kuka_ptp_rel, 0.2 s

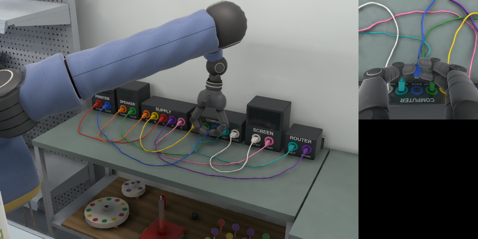R joints 109 33 -124 88 -72 25 41, 816 -262 52, -17 2 -99, -20 98 6, 6, tips 0 -18 159, 15 8 161, -15 15 160. Torso joints 675. Base. Camera -395 -1182 824, 68 60 -42, 65 -76 -2

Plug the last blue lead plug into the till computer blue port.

PTP_REL {A1 -0.02, A2 -0.18, A3 -0.03, A4 -0.15, A5 -0.09, A6 0.12, A7 -0.28}
GRIP(0.0)
SET_base({forward -0.1, left -0.1, turn_left -0.06})
